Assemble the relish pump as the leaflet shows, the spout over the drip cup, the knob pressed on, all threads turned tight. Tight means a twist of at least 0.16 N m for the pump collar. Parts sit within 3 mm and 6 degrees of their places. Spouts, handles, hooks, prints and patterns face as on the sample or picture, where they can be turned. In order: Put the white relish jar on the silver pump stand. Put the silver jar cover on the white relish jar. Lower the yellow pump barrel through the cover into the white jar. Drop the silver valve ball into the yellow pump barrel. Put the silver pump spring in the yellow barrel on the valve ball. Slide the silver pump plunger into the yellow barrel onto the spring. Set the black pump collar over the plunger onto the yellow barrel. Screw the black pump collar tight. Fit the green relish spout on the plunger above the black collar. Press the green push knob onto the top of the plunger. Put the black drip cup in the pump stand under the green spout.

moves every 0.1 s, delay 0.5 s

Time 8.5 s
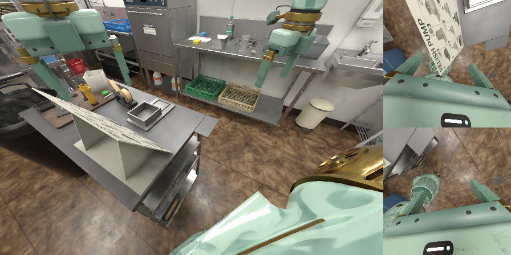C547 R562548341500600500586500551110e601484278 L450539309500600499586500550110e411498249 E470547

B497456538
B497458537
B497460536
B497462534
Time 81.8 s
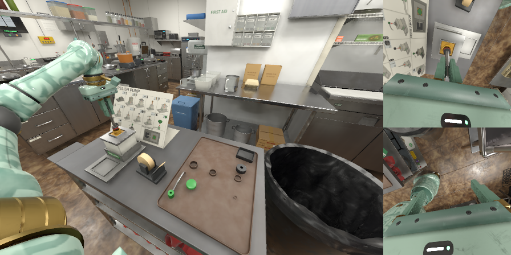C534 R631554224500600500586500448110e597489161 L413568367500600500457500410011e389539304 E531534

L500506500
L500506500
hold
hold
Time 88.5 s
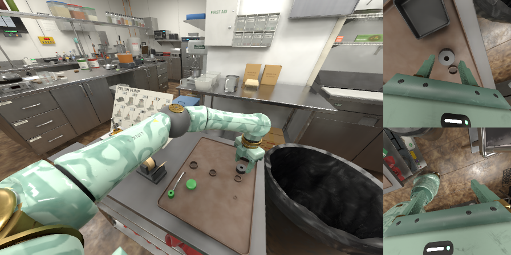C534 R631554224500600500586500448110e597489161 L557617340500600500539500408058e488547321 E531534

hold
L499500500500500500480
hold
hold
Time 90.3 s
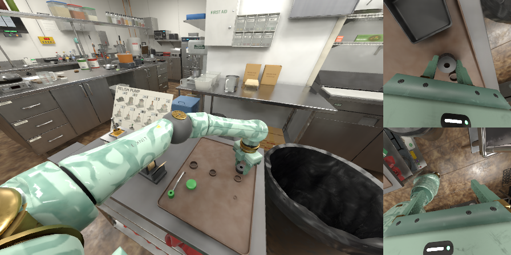C534 R631554224500600500586500448110e597489161 L556621340500600500541500409042e487548321 E531534

L461471498499482501500
L462473499499481501500
L462475500499481500500
L462477500499482500500
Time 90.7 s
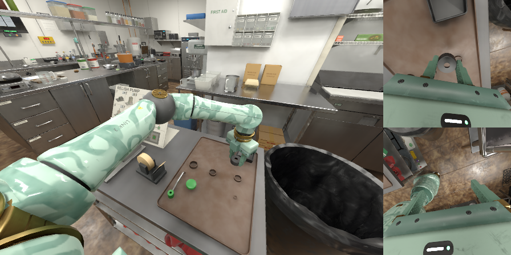C534 R631554224500600500586500448110e597489160 L544606340501600501559500419042e471534327 E531534

L462478501500482501500
L463479501500481501500
L463480502499481501500
L463482502499482500500
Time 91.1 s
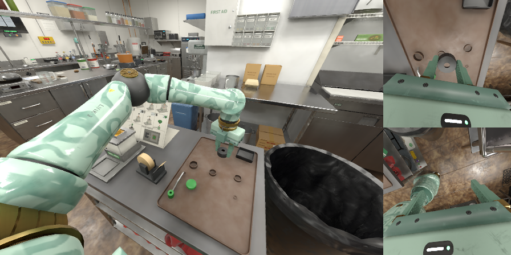C534 R631554224500600500586500448110e597489161 L530595339500600501576500435042e459526328 E531534

L463483503500482500500
L463484504500482500500
L463485505499482501500
L462487505499481501500
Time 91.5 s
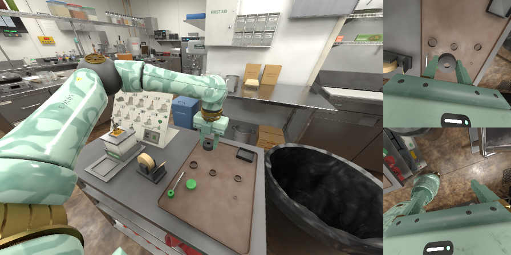C534 R631554224500600500586500448110e597489161 L515586340501600501590500457042e444518327 E531534

L462488506500481501500e467506490
L462489507500482500500
L461489508500482500500e469511489
L462490509500482501500e472511489
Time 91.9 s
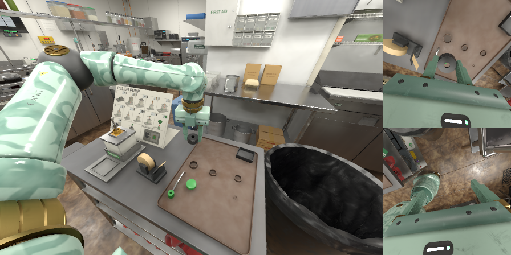C534 R631554224500600500586500448110e597489161 L500579341501600501598499481042e429515323 E531534

L462491509500481501500e474513489
L461492510499481501500e475515489
L460493512499481500500e477516489
L460494513500482500500e479516489
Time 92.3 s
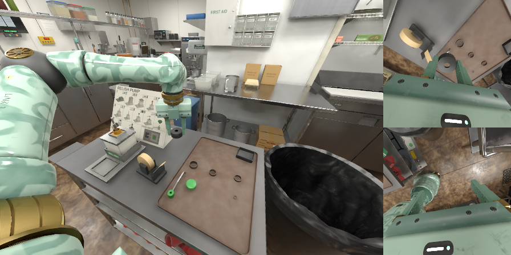C534 R631554224500600500586500448110e597489161 L482574344501600500599499511042e412517317 E531534

L460494513500482501500e481518490
L459494513500482501500e483516490
L458495514500481501500e484514489
L457496515500481501500
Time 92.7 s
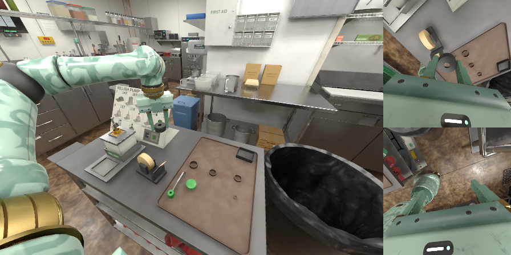C534 R631554224500600500586500448110e597489160 L466570347501600500593500537042e401524312 E531534

L456496516500482501500
L454496518500482500500
L453497518500482500500
L452498518500482501500
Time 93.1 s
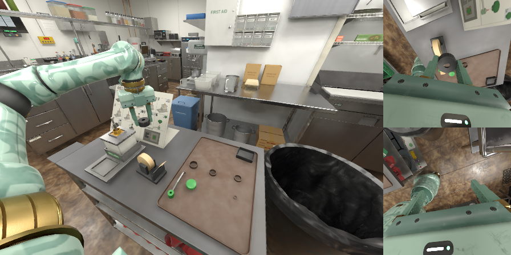C534 R631554224500600500586500448110e597489160 L452568352501600500582500557042e395529309 E531534

L454500517500484501500
L463503514501488501500
L475506510501492501500
L487504505
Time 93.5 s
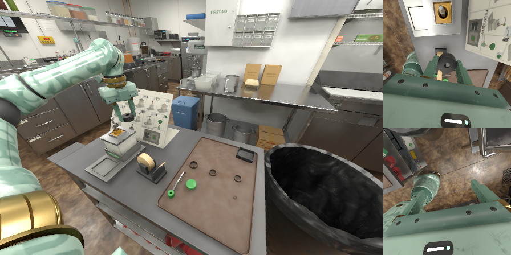C534 R631554224500600500586500448110e597489161 L431566360501600500562499579042e390535304 E531534

hold
hold
hold
hold
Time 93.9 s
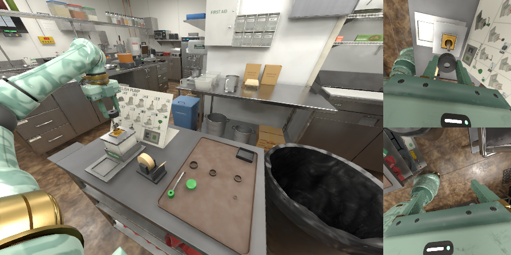C534 R631554224500600500586500448110e597489160 L414567366501600500544500590042e388537303 E531534

L500501500
L500503501
L500504501
L500505500
